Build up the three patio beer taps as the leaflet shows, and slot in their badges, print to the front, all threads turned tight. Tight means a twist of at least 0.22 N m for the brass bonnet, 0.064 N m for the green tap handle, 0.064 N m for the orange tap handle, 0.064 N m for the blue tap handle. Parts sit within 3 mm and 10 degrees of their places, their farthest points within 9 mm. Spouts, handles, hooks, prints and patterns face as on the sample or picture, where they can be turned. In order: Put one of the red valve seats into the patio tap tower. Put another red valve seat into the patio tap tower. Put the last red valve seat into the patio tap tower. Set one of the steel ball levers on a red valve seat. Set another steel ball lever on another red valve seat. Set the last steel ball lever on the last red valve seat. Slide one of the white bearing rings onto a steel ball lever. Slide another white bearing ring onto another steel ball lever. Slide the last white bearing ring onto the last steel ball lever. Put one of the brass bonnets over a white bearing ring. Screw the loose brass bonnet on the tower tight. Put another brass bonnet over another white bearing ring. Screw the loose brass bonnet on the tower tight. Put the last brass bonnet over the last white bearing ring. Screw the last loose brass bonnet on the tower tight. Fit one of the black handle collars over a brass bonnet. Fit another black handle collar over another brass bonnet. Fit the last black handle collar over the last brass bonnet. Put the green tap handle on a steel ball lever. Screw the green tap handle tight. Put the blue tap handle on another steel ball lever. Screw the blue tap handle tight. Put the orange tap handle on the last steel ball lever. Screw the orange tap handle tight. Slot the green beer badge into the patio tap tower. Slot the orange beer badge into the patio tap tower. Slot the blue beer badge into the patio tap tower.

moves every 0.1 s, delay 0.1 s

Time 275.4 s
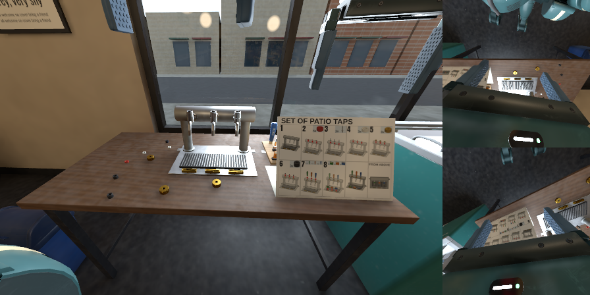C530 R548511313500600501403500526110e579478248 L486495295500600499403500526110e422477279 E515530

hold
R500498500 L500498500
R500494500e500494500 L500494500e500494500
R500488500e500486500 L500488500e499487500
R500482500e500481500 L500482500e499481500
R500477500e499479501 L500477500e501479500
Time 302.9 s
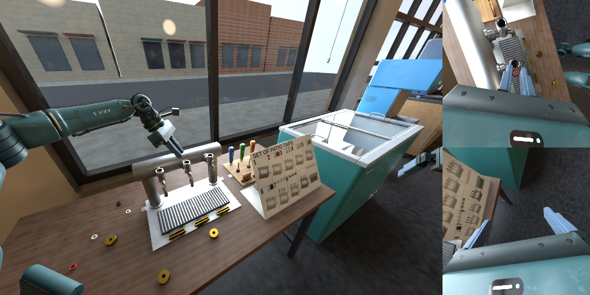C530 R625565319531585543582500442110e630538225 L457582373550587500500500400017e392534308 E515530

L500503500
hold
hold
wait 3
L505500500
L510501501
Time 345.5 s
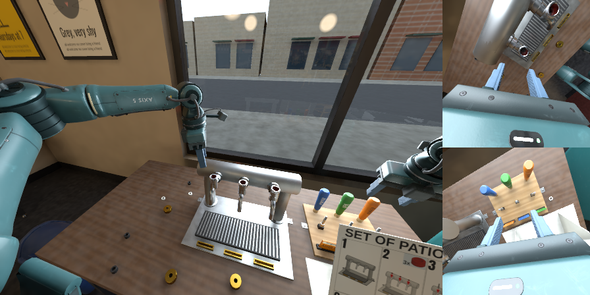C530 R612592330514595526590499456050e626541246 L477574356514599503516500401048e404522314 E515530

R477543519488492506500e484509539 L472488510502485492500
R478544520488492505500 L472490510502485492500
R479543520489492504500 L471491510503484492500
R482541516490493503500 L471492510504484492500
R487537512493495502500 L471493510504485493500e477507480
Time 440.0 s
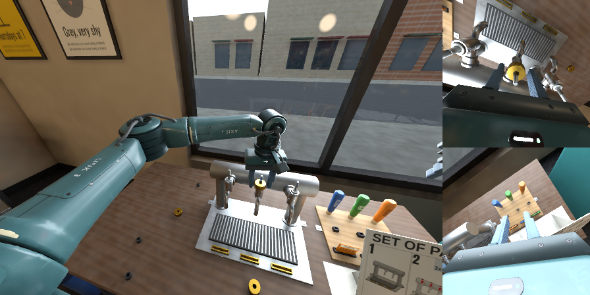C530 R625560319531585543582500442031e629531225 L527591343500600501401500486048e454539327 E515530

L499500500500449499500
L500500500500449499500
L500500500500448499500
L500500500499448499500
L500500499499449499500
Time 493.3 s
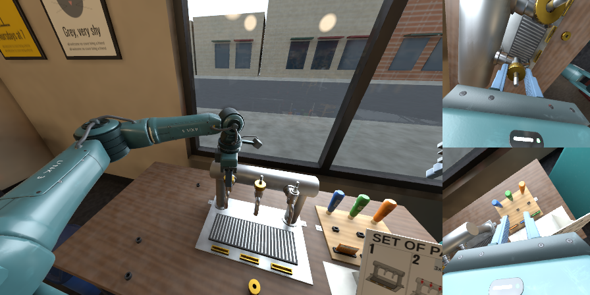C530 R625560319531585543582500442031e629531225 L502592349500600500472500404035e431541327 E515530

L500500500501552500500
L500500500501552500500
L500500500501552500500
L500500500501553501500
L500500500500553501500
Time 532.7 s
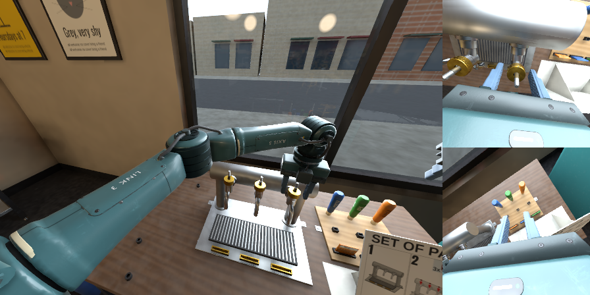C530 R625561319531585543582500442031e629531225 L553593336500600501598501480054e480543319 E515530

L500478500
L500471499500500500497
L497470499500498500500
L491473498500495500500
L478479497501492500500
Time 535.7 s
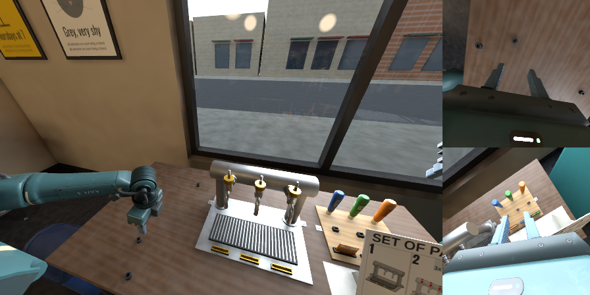C530 R625560319531585543582500442031e629531225 L427629331477597503511499599051e377553292 E515530

L466533501500486502500
L476531500500490502500
L488525500500494501500
L496517500
L500509500
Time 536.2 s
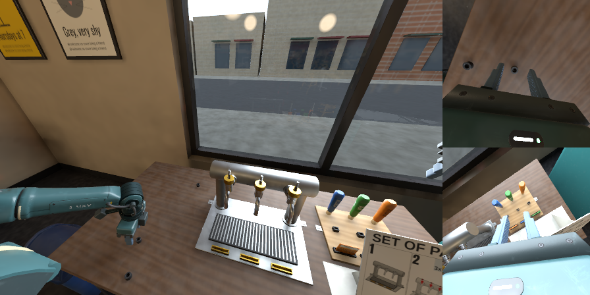C530 R625560319531585543582500442031e629531225 L413644331474597498491500600051e376556290 E515530

hold
hold
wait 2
L502501500500500500484
L505503499
L504507499
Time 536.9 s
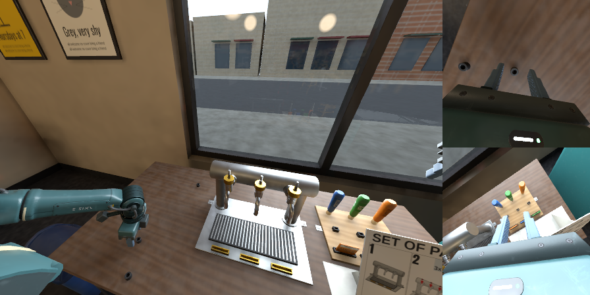C530 R625560319531585543582500442031e629531225 L414646331474597498491499600046e377556291 E515530

L501511500e504501506
L500510500
L500506501
L500506500
L500506500
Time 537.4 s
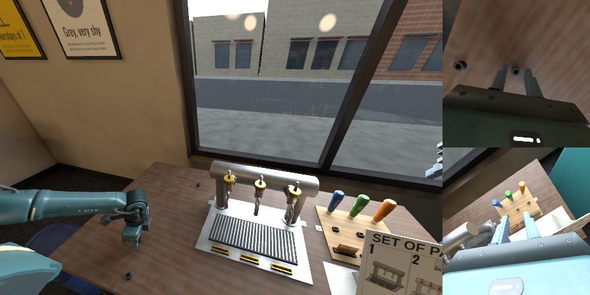C530 R625560319531585543582500442031e629531225 L414651331474597498491500600035e378557293 E515530

L500504500
hold
hold
L500500500500500500474
hold
hold
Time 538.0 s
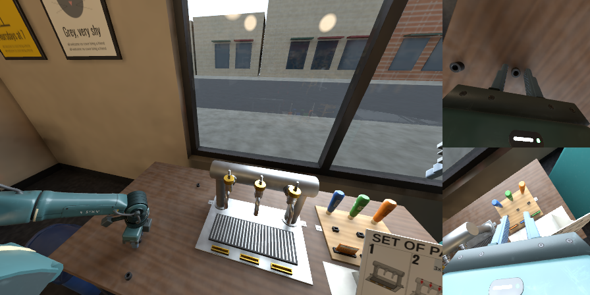C530 R625560319531585543582500442031e629531225 L414652331474597498491500600030e379558294 E515530

hold
hold
hold
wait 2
L500494500
L502488500500501500500
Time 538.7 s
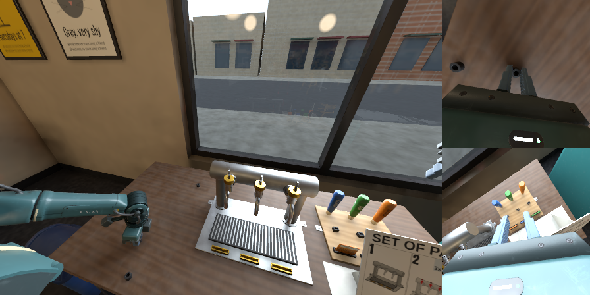C530 R625560319531585543582500442031e629531225 L414652331474597498491500600018e378557293 E515530

L510482501500504500500
L520479502500507500500
L532474502500511500500
L539469503500514501500
L541467503500516501500
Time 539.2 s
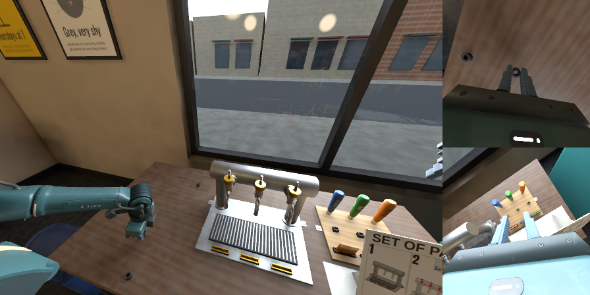C530 R625560319531585543582500442031e629531225 L425640331474597502504499600018e381556297 E515530

L541467503500516500500e516494521
L541467502500517500500
L541466502500518500500
L541466503500518500500
L541467503500518500500
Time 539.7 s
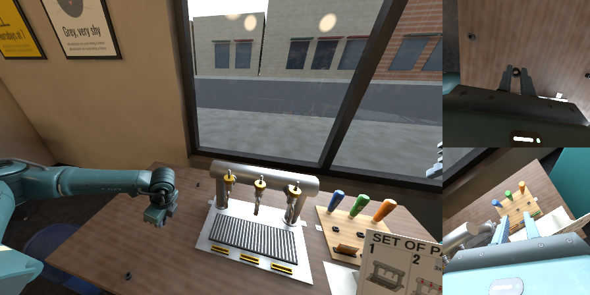C530 R625560319531585543582500442031e629531225 L447621333476596510536499593018e391553309 E515530

L542467503500518500500
L542467503500518500500
L542467503500517500500e532484521
L542468504500517500500
L543469504500516500500
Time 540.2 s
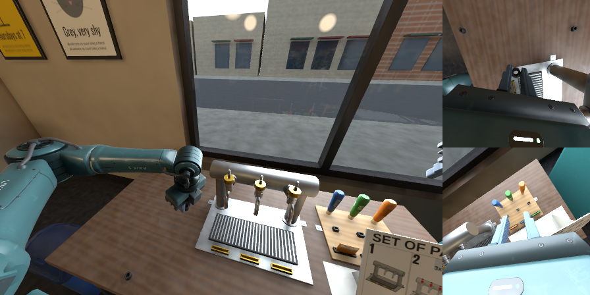C530 R625560319531585543582500442031e629531225 L470603335480596518565499576018e408546320 E515530

L544470504500515500500
L544470505500514500500
L544471505500512500500e541482510
L545472506500507500500e542471506
L545473506e544472503
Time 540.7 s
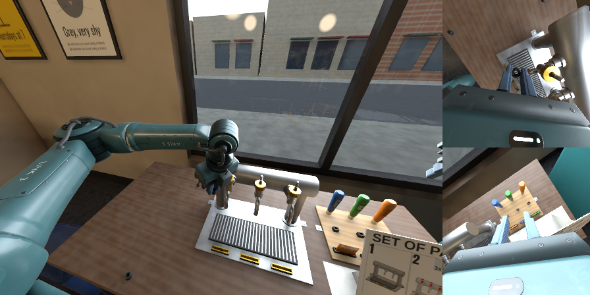C530 R625560319531585543582500442031e629531225 L493587337485596521582500557018e430535327 E515530

L546475507e545480501
L546477507e546479497
L545480507e545479493
L542483507
L534490506
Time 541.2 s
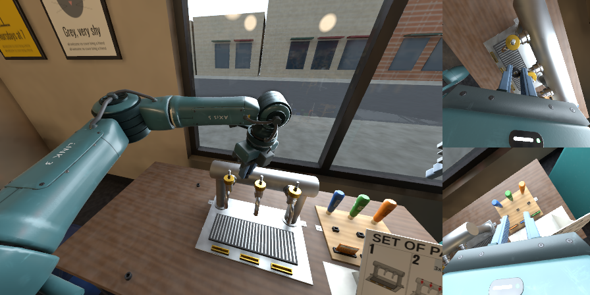C530 R625560319531585543582500442031e629531225 L518574341485597521582500557018e454525325 E515530

L523496505
L511505503
L503510502
L500508501
hold
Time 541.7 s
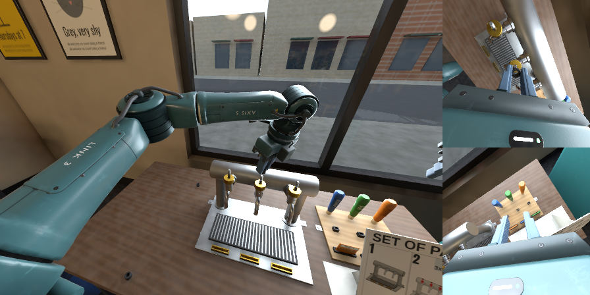C530 R625560319531585543582500442031e629531225 L527575343485597522582500557018e460526324 E515530

hold
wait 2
L500501501
L499502502
L499504501
L500506500
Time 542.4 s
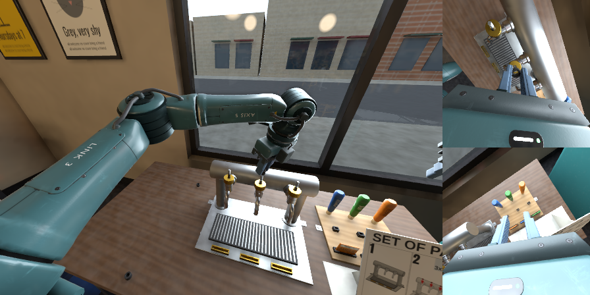C530 R625560319531585543582500442031e629531225 L526576343485597522582500557018e460527324 E515530

L500509500
L500512500
L500512500
L500512500
L500513500
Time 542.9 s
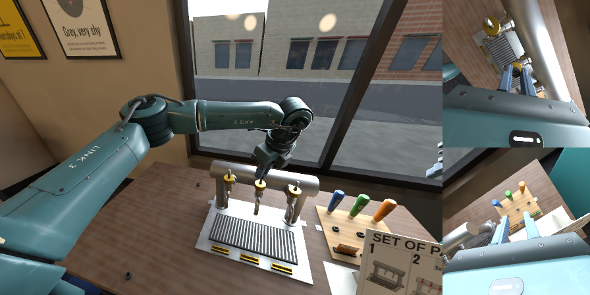C530 R625560319531585543582500442031e629531225 L527581343485597522582500557018e460529324 E515530

L500512500
L500510501
L500507501
hold
hold
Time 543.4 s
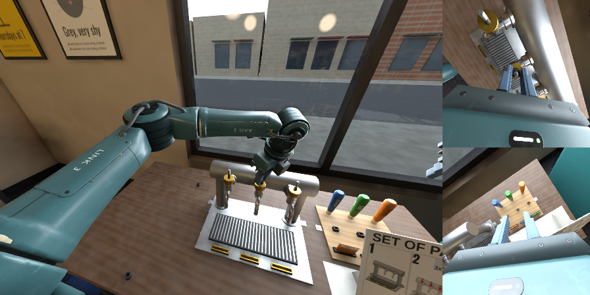C530 R625560319531585543582500442031e629531225 L527586343485597521582500557018e460532325 E515530

hold
L499501500500500500514
hold
hold
hold
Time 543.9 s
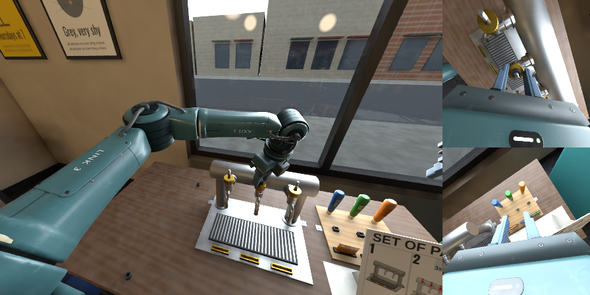C530 R625560319531585543582500442031e629531225 L526587343485597522582500557032e460532325 E515530

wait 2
L500494500
L500486500500500500519
L500478501
L499473502501501500500
L492476507502504501500
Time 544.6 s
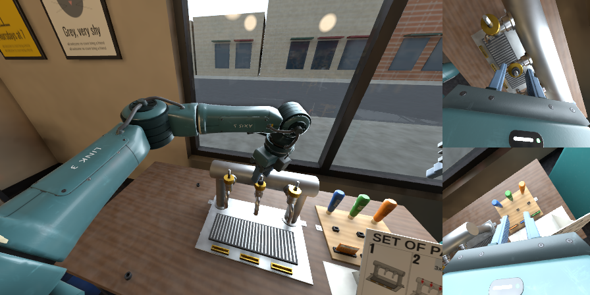C530 R625560319531585543582500442031e629531225 L526580344486597522582500557049e460528324 E515530

L483483515502507502500
L471490524502510502500
L463495531503512502500
L460500535504514502500
L460504535504515502500
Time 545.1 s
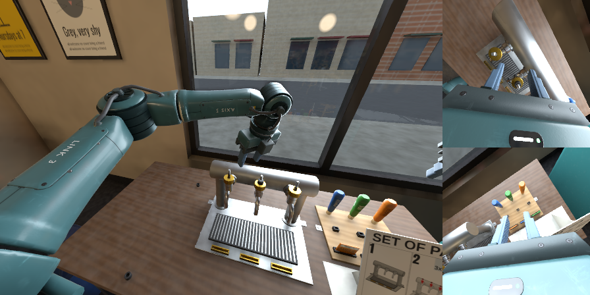C530 R625560319531585543582500442031e629531225 L513573355487595528591500542051e444525326 E515530

L460507535505515502500
L460509535505516502500
L461512534505516501500
L462514534505516501500
L464518533505516501500
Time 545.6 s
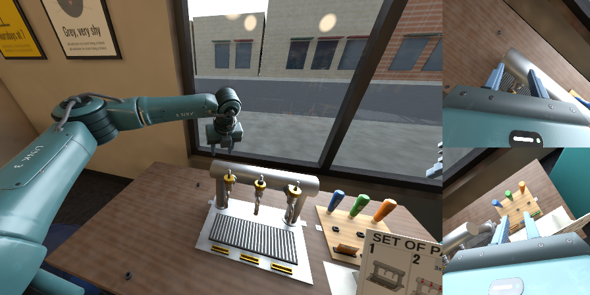C530 R625560319531585543582500442031e629531225 L491578374495592539599500514051e423531324 E515530

L466521533505516501500
L467525532505516500500e472513492
L470529531505515500500e476514492
L474533528505514500500
L477538526504512500500
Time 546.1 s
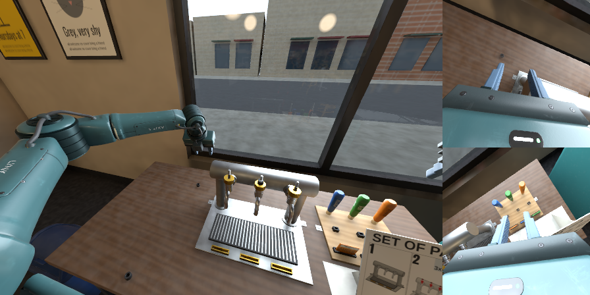C530 R625560319531585543582500442031e629531225 L474592391507588547599500485051e409540321 E515530

L480542524502508499500
L483546521501505499500
L487548517501502500500
L491549515
L494551512
